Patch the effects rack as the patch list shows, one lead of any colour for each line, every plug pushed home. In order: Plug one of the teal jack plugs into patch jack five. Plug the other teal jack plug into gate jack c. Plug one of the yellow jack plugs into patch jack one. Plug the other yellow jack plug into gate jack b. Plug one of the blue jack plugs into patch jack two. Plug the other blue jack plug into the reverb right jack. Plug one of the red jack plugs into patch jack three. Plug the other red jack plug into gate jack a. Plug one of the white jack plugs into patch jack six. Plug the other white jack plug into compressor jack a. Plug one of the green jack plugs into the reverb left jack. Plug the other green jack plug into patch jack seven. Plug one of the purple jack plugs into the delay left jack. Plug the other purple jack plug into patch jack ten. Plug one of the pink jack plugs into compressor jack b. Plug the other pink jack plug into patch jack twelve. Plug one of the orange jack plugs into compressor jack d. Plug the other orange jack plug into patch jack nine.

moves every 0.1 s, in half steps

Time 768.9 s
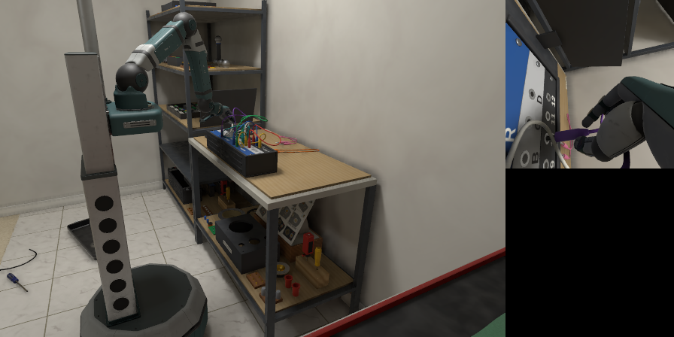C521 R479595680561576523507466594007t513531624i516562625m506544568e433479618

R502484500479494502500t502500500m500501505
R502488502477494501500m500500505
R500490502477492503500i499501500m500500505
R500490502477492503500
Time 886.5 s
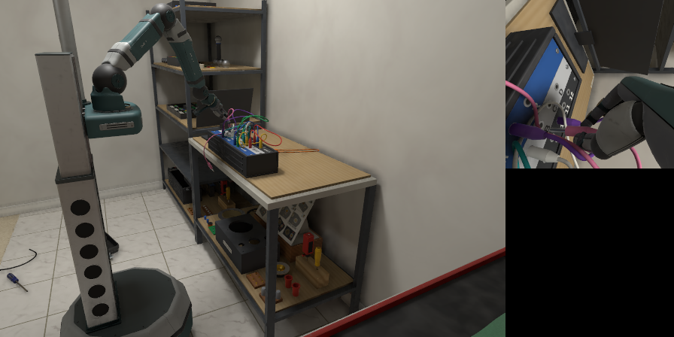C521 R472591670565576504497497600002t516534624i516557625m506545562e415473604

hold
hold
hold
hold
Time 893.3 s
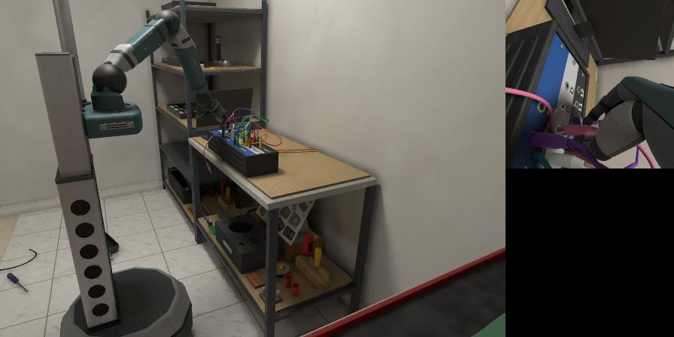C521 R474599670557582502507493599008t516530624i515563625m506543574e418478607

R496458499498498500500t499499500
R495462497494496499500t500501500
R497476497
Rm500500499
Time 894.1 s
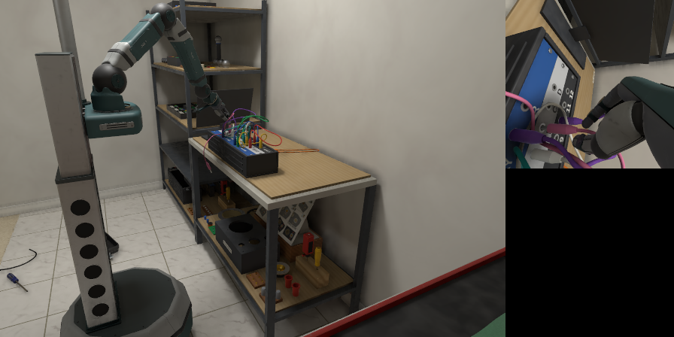C521 R473591670558582501505495600003t515533624i516560626m506543574e415473604

Rt500505500i501495500
Rt500505500i501495500
Rt500505500i500494500
Rt500505500i501494500
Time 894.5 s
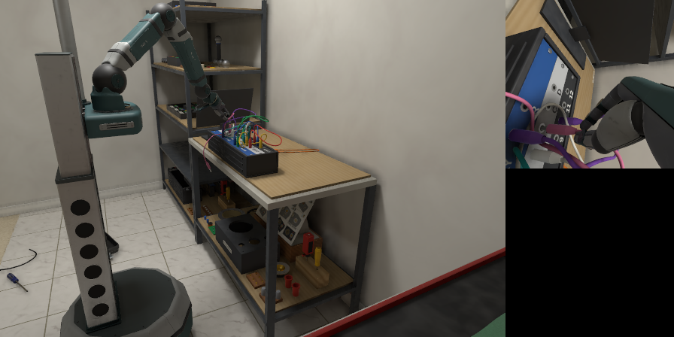C521 R473591670558582501505495600000t515538625i516556626m506543574e415472604

Rt500506500i501493499
Rt500508499
Rt500510497i501490497
Rt502522491i504475490m500500498
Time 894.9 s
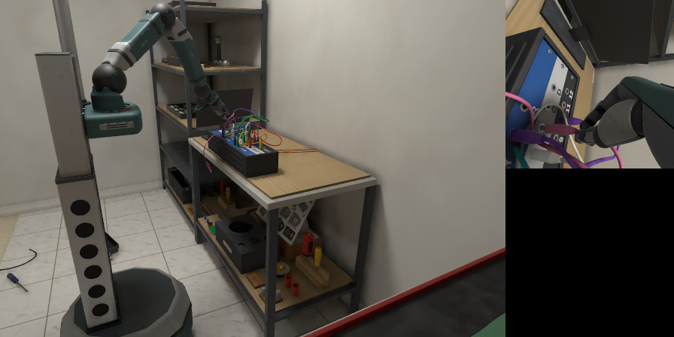C521 R473591670558582501505495600000t515540626i516556627m506543574e415472604

Rt504533483i507463481m501500497
Rt505538479i509460477
R500508500m500500497
R502516498m500500497
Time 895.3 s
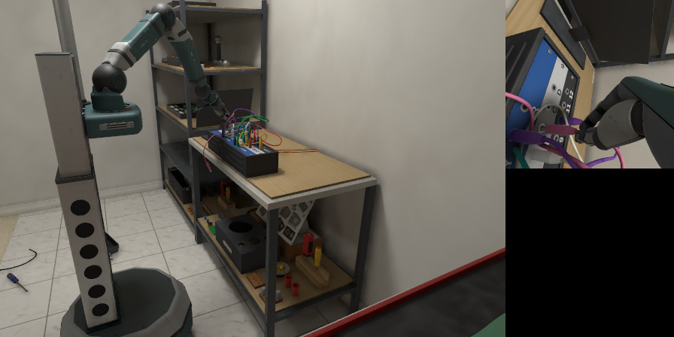C521 R473591670558582502505495600000t515539625i516554626m507543571e415473604

R502520498m500500497
R505522497m500500497
R505526497m500500497
R505530497500502502500m500500497
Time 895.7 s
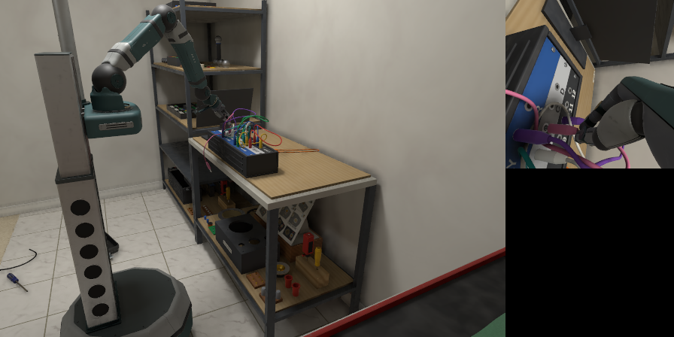C521 R473593670558581502505494600000t515539625i516554626m506543568e417474605

R505532497m500500497
R505530497
R505532497m500501498
R505534497
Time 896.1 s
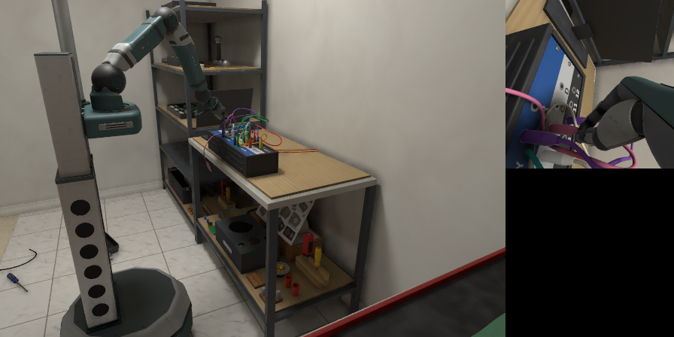C521 R473596670558581502506493600000t515539625i516554626m506544564e418476606

R503534495t505537481i508462479
R501534494t504532485i507466483
R501532496495500503500t503527488i506471486
R500532498t502522491i504476490m500500501
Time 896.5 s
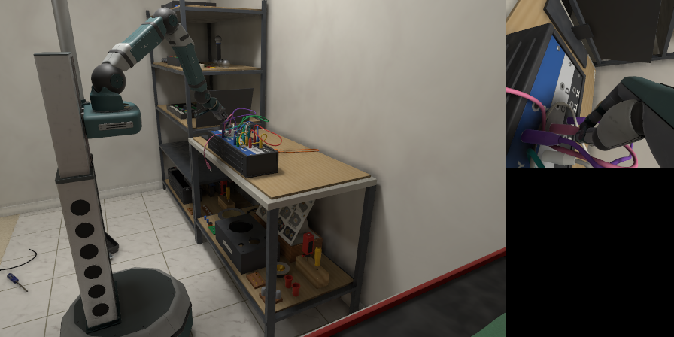C521 R473596669559581503505493600000t515539625i516554626m506544563e418477606

R502532498t502517494i504481493m500500502
R507532497t501512496i502486495m500500503
Rt501509497i502488496m500499504
Rm500499504
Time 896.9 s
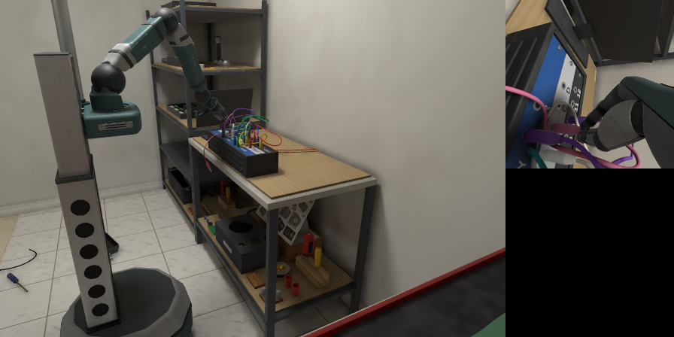C521 R473597669559581502505493600000t512542624i516557627m506544567e418477606

Rt503508498
Rt505508498i503484495m500500502
Rt505509498i503482495
Rt506510497i503482494
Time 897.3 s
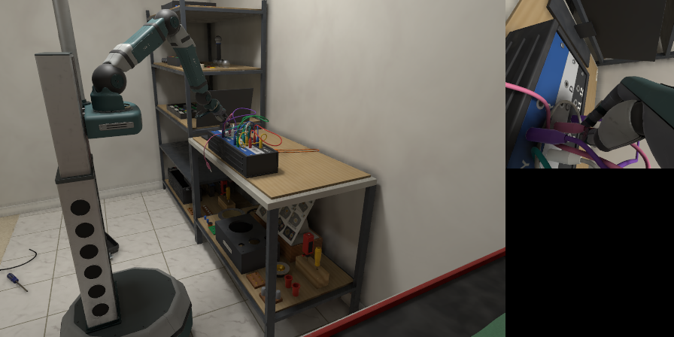C521 R474599669558581502506494600000t510542624i516555627m506543570e418478607

Rt506512497i503482494
R497510495t506513496i503483494m500500499
R495500495t506514495i503482493
R493492496
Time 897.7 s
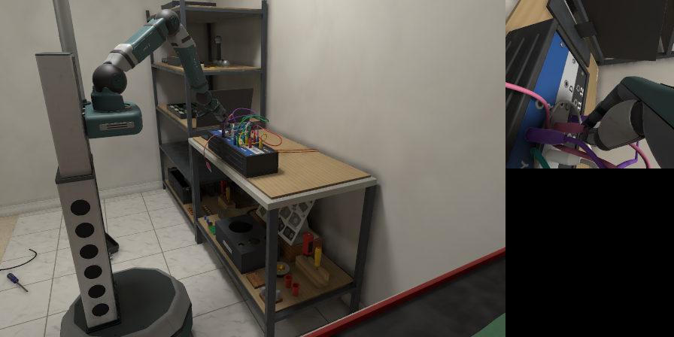C521 R474598670558582501506494600000t510542624i516554626m506543569e418478607

R493492496t506507497i502489496m500500501
R493492496t505496500i500501499m500500504
Rt504489500i499508499m500500505
Rt504488501i499509499m500500505
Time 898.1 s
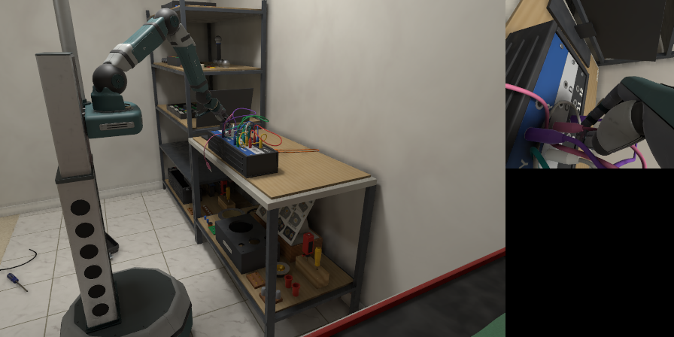C521 R474598669557582501506495600000t514536624i516559626m506543573e418477606

Rt503490501i500507499
Rt501496500i500504499m500500501
Ri500501500
hold
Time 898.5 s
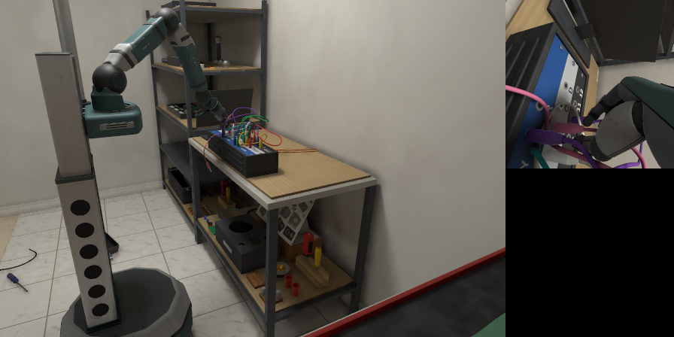C521 R473597669557582501506495600008t516531624i516564625m506543575e418477606

Rt499500500
Ri500499500
hold
hold
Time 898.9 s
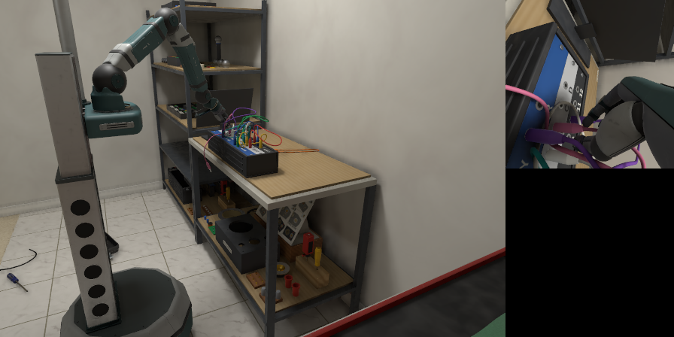C521 R473597669557582501506495600007t515531624i516563625m507543575e418477606

hold
R492470500500498500500
R484438501t499499501
R476416499500496500500
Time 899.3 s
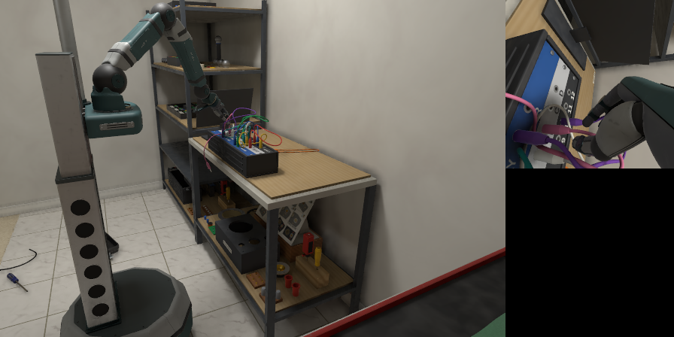C521 R471589669558582502505495600008t515530625i516563625m507543575e415472604

R469416500500496500500t500501500
R448434503500492500500
R423458504500488500500t500497499i499503500
R403480504500484500500
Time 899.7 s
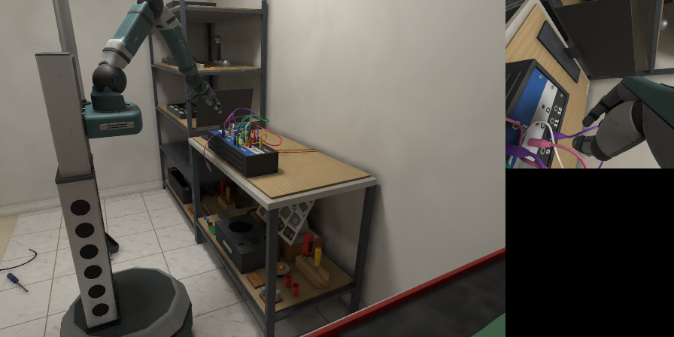C521 R459577670558582506498494600009t515530624i515564625m507543575e406462597

R396496506500482500500t500497500
R399522503502482498500
R406548498505482497500
R424578492508486493500
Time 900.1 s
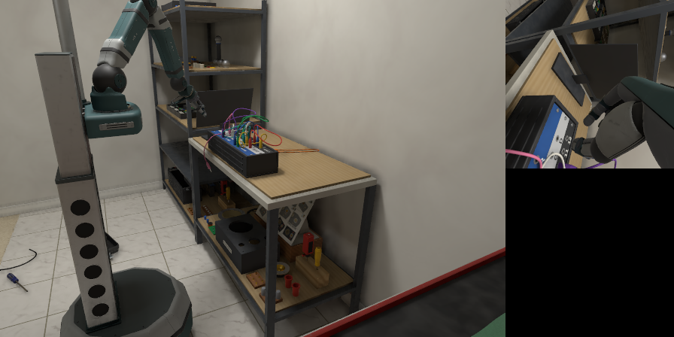C521 R440583670558580515485492599012t515528624i515565625m507543575e399460599

R443596490510488492500
R458608487512492492500
R464610486514494493500
R470612485516494491500
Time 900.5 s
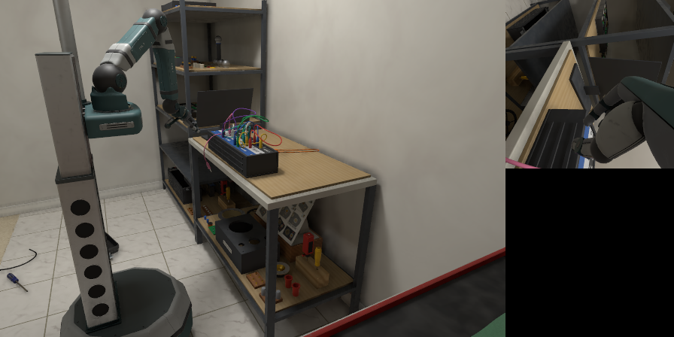C521 R431605667561575525479485597012t515528624i515565625m507543575e404476615

R476614487517494489500
R486614487519496488500
R492610488521498488500
R497608487521500488500
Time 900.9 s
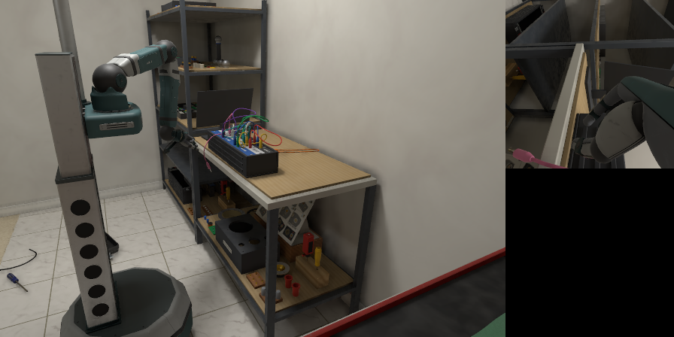C521 R429627665566566536475474593012t515528624i515565625m507543575e409506629

R500606490521500488500
R506602493519500488500
R510598494517502487500
R515590497515502489500
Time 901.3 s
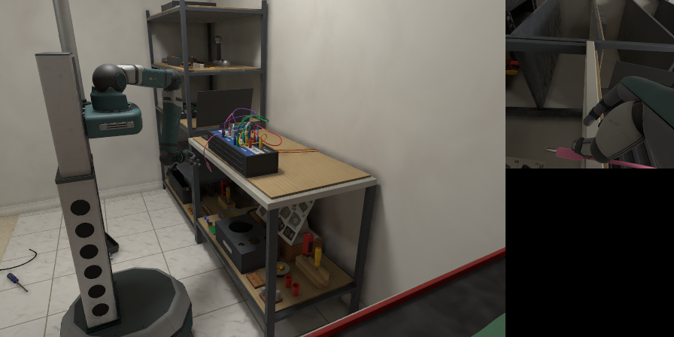C521 R431648664572554543473464589012t515528624i515565625m507543575e411536631

R516578499512504492500
R510546500
R504518499
R500502500500500500500
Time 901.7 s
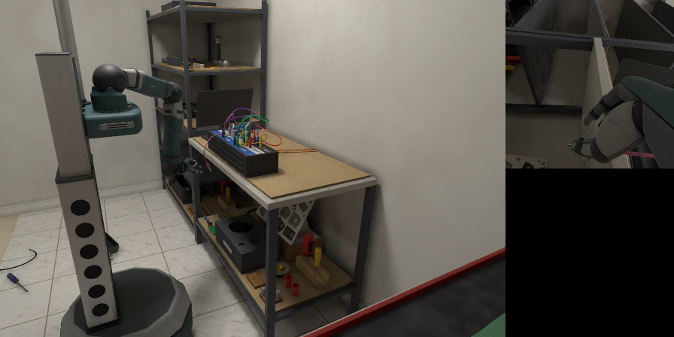C521 R433656664574551545473461588012t515528624i515565625m507543575e411550628

hold
R500496500
R504482501
R510468502500502500500
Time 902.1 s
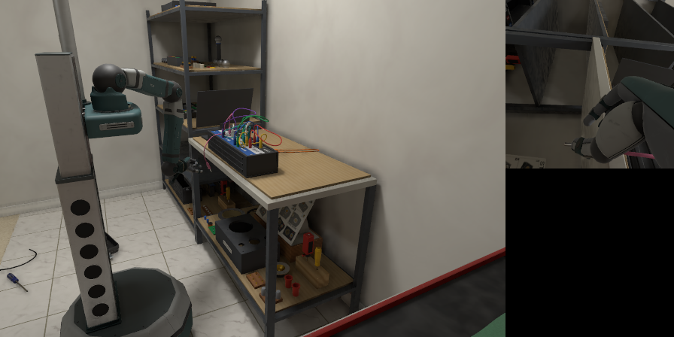C521 R433655664574551545473461588012t515528624i515565625m507543575e411549628

R514460501
R512462501502502500500
R508474500502502500500
hold
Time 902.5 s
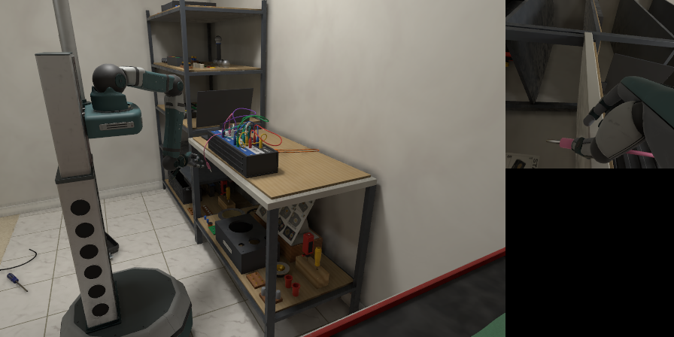C521 R435647664574551544475460588012t515528624i515565625m507543575e413542629

hold
R500500500
R502500500498500500500
R516506501490502500500
R530510504484504499500
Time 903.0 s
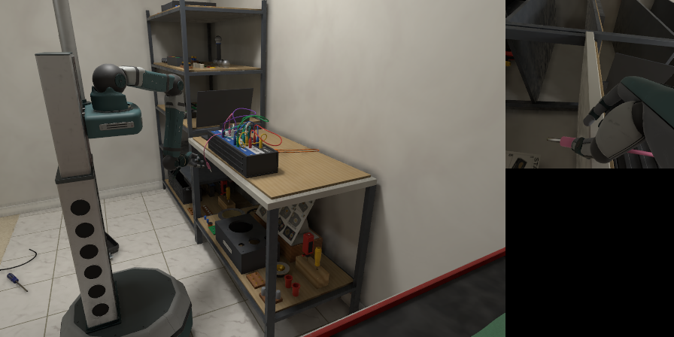C521 R437648664575552542475463590012t515528624i515565625m507543575e414541629

R537510508488504499500
R535510510494506501500
R522506505
hold
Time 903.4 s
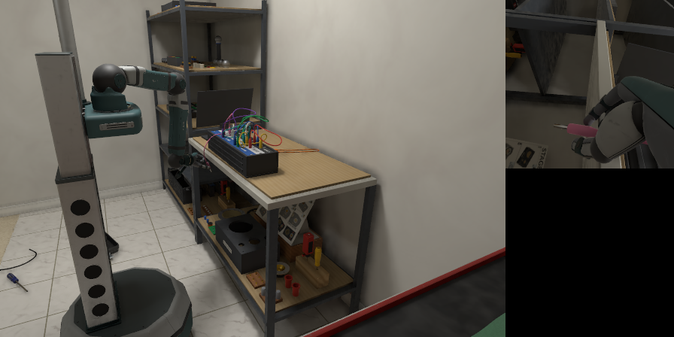C521 R443650666576554537478468592012t515528624i515565625m507543575e417539627

R500500500
hold
Rt500505500i500496500
hold
Rt500505500i500496500
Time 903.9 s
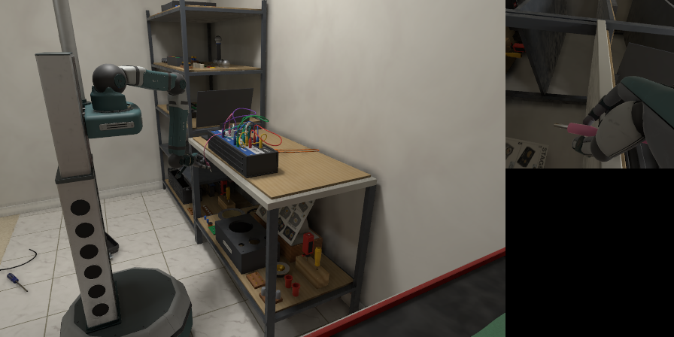C521 R443650666576554537478468592007t515531624i515563625m507543575e417540627

Rt500504500i500496500
Rt500504500i500496500
Rt500504500i500496500
Rt501504499i501496499m500500499
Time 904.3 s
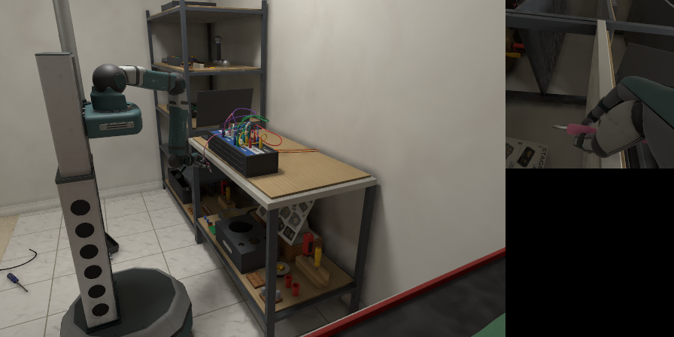C521 R443650666576554537478468592003t515534625i515560626m507543575e417540627

Rt501512496i502488496m500500497
Rt503520492i504480492
Rt503522491i504479491m500500497
Rt503522491i504477490m500500497
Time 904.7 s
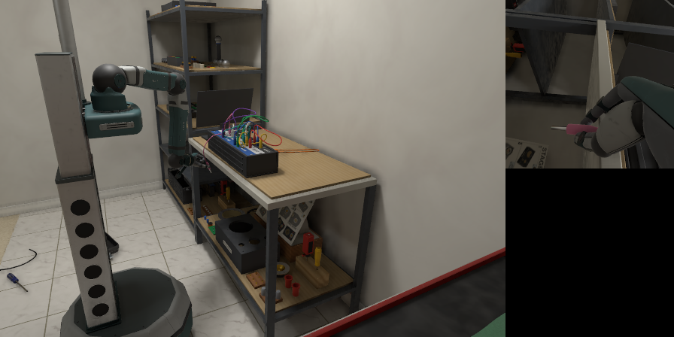C521 R443650666576554537478468592000t515537624i519559626m507543572e417540627

Rm500500497
Rm500500497
Rm500500497
hold
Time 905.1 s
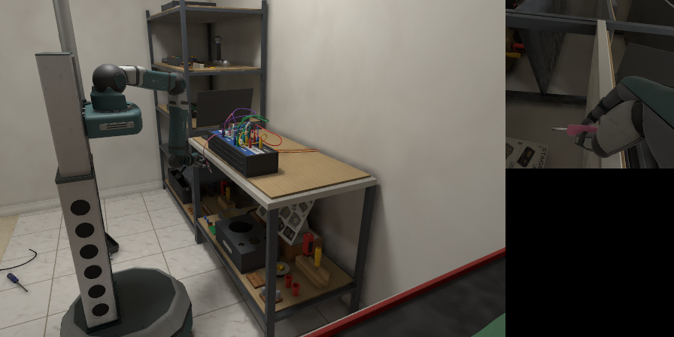C521 R443650666576554537478468592000t514536624i516559625m507544568e417540627

R500496500498500502500m500500497
R491476502488498510500
R483456504478498518500m500500497
R476444505471498522500
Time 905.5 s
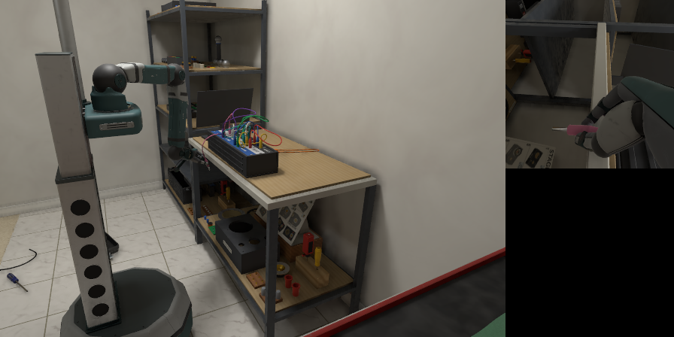C521 R441645666571563531479476595000t514536624i516559625m507544565e416530628

R477442503468498524500
R479440504468498524500m500501498
R478440506468500524500
R478436508468500524500
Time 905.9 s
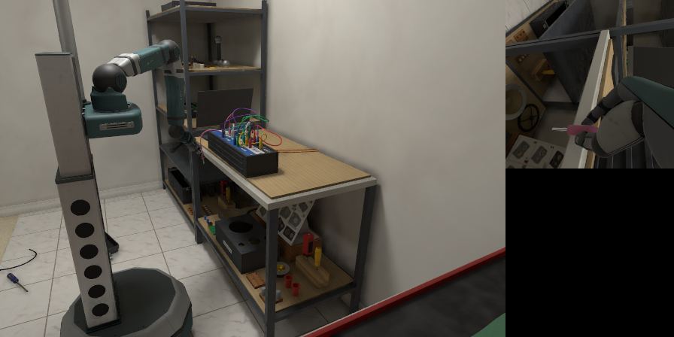C521 R435633666559579516481495598000t514536624i516559625m507545563e412505627

R479428510469500520500
R485414513474500517500
R492400519481500514500
R497392524490502510500
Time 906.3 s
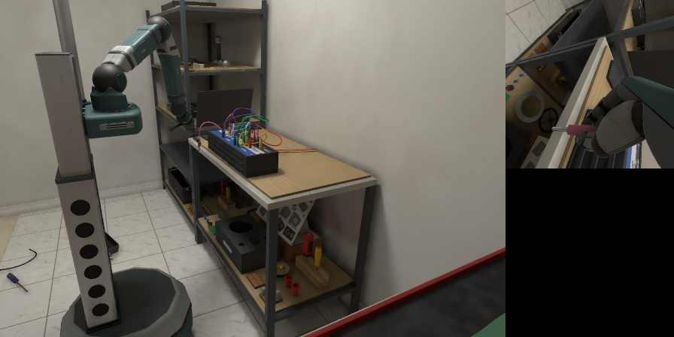C521 R432615669550587502480509598000t514536624i516559625m507545562e406483619

R505388526
R511388527502502500500
R515388526504502499500
R519390527507502497500
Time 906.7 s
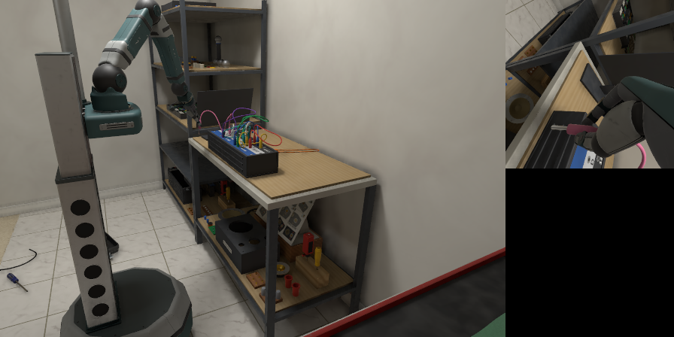C521 R434593674549587503482507598000t514536624i516559625m507545562e400467607

R523392527511502496500
R529392529514502493500
R533396530514504493500
R546406534514504493500
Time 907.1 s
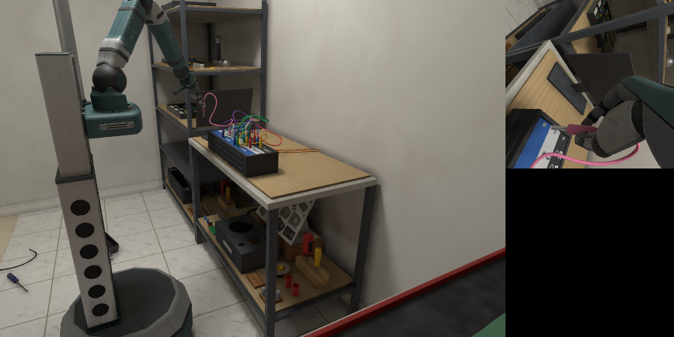C521 R440571681553584510484499599000t514536624i516559625m507545562e396458597

R559422539511506494500
R580454548509510496500
R591486550505510497500
R593518545502510498500
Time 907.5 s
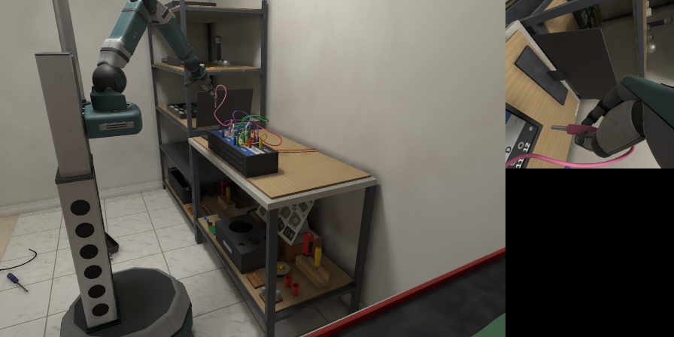C521 R456563690556583510490494599000t514536624i516559625m507545562e400460598

R587540535500510498500
R570562515500508500500
R555578502500508500500
R538584496502506498500
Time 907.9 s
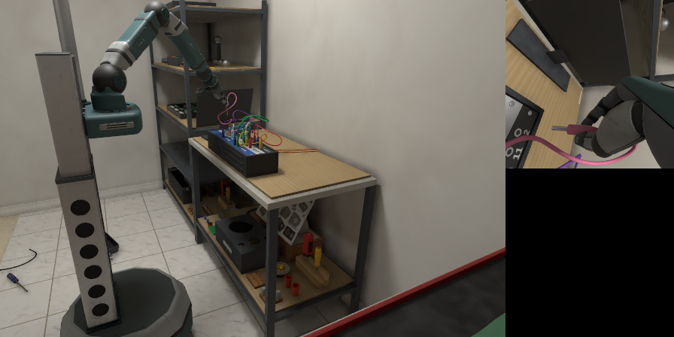C521 R470576693556583506496495600000t514536624i516559625m507545562e409470606

R527584500502504498500
R516576501
R512566503
R506538501
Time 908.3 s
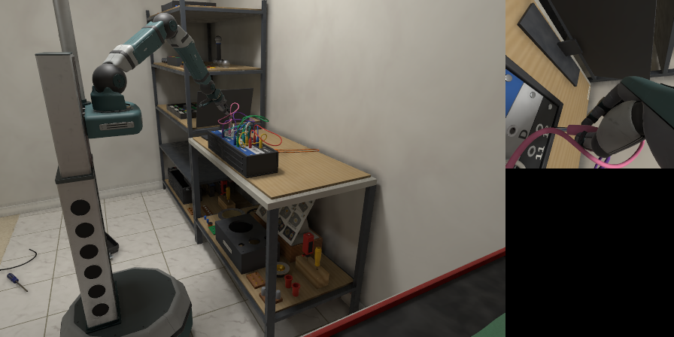C521 R473591694556582506498494600000t514536624i516559625m507545562e414481612

R502514500
hold
hold
hold
hold
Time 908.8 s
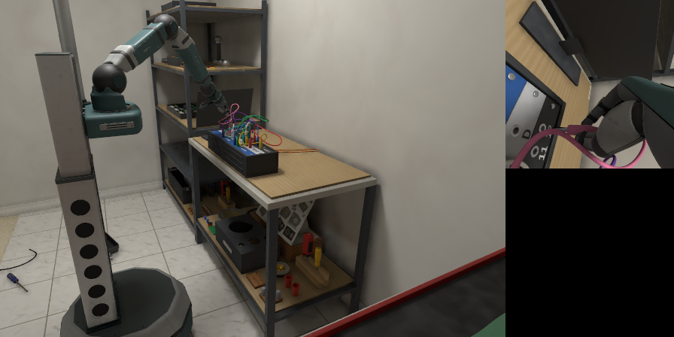C521 R473591694556582506498494600000t514536624i516559625m507545562e415482613

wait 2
R500514498499502504500
R502526498501504506500
R502526498501504506500
R502520500
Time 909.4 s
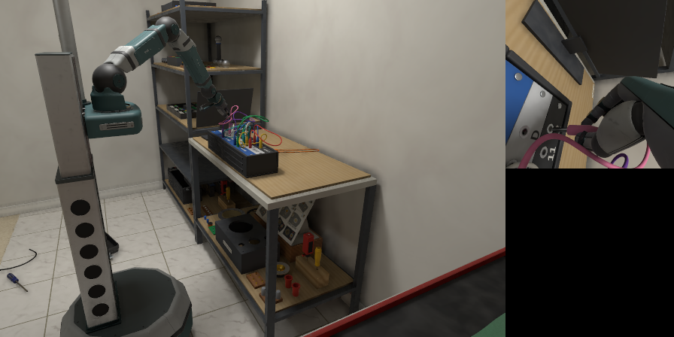C521 R474595693554584505500494600000t514536624i516559625m507545562e416484614

R500514500500500500500
R500514500
hold
R498504500
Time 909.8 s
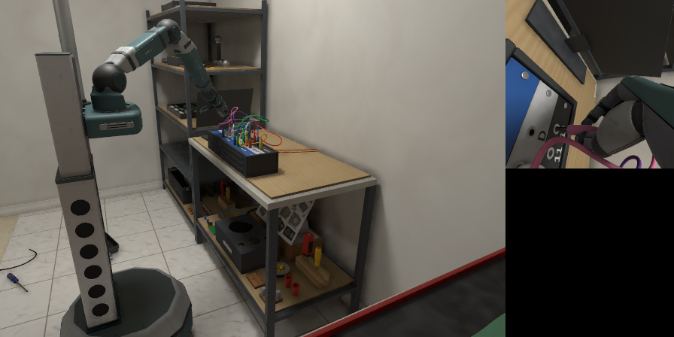C521 R474598694554584505500494600000t514536624i516559625m507545562e417486615

hold
hold
hold
R500502500t504527488i505473487
R500504498t506539478i508461476m500500501
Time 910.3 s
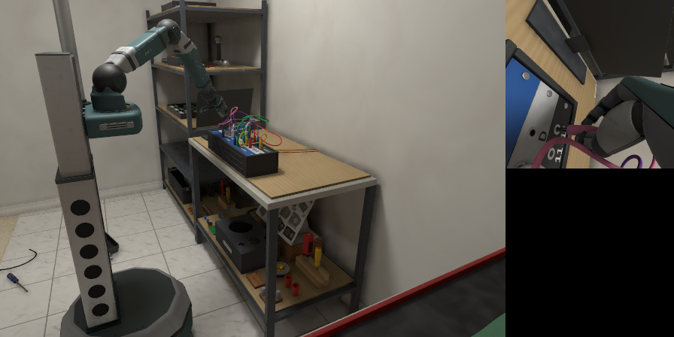C521 R474598694554584505500494600000t514537624i516559625m507545562e417486615

R500506498t507541475i509459473
R500508498t507541475
R500512498
R500516498
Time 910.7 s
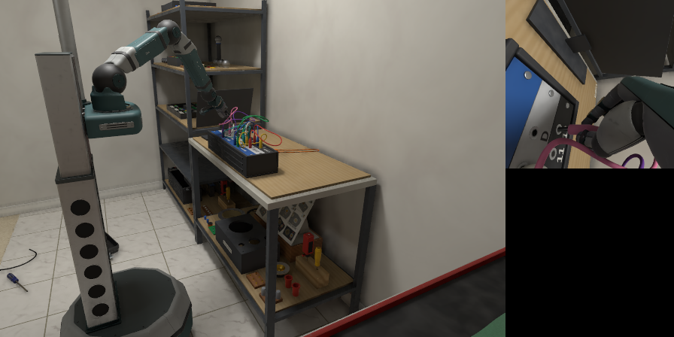C521 R474599694554584505500494600000t514538623i516559625m507545563e417487615

R501516496
R499512494
R499506496
R498504500
